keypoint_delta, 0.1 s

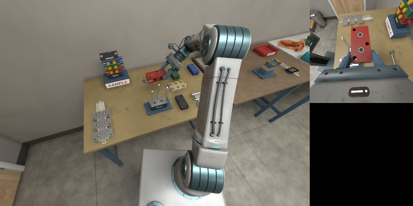R 47 487 580, -67 71 -23, -32 0 95, 58. Base. Camera 733, 0 81 59, 100 0 0

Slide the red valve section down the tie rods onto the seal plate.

R513501459491493508498493488 B500500500
